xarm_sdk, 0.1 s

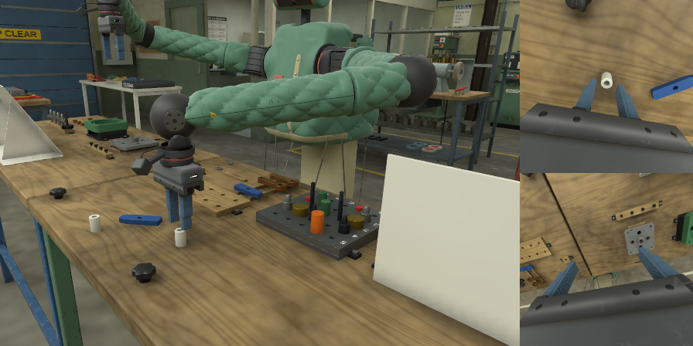R 737 -229 363, 0 0 -100, 0 -100 0, 110. L 886 461 57, 1 0 -100, 6 -100 1, 36. Base. Camera 1211 1095 382, -61 -73 -31, -77 64 1
right.set_servo_cartesian([736.5, -228.7, 362.7, 179.9, 0.1, 0.0])
right.set_gripper_position(850)
left.set_servo_cartesian([886.0, 461.5, 56.7, 179.7, -0.3, 3.3])
left.set_gripper_position(279)
base.move(0.0, 0.0, 0.0)

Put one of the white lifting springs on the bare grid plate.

right.set_servo_cartesian([736.7, -228.7, 362.6, 179.8, 0.2, 0.0])
left.set_servo_cartesian([886.4, 460.4, 48.7, 179.7, -0.4, 3.3])
